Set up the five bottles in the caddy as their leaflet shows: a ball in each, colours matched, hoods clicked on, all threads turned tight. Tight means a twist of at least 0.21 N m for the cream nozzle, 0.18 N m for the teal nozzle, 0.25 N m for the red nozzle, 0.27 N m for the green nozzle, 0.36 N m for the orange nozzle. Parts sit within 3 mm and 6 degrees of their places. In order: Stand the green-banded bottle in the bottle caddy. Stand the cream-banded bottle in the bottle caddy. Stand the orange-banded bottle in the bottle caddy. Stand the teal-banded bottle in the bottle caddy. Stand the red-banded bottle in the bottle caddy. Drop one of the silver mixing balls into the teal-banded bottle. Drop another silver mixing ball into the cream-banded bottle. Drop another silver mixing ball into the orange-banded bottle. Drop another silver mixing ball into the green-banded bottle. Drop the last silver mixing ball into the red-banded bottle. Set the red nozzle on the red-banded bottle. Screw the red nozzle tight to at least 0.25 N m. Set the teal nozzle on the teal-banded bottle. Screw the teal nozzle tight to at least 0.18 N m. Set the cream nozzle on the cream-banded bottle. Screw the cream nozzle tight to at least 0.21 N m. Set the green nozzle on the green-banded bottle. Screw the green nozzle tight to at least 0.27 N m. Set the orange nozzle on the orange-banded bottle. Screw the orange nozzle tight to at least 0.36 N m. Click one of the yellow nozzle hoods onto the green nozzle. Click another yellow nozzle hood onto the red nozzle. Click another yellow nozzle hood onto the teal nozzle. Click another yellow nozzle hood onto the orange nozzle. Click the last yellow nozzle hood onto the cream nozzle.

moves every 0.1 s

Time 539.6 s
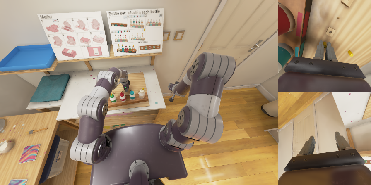C557 R573655366521571568404500529068e554550301 L469693381500600500462500593012e461593328

L498456493
L496447486
L493446478
L492449470499499500500
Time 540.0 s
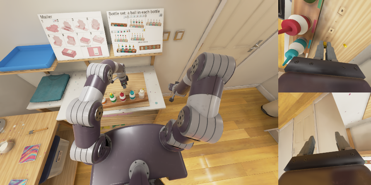C557 R573655366521571568404500529068e554550302 L467671374501600501462499593012e460574320

L492454463
L494459459
L496466458498501500500
L497478465
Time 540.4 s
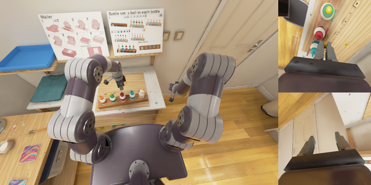C557 R573655366521571568404500529068e554550302 L465655358501600501462499593012e457556305

L498492476
L499501487
hold
hold
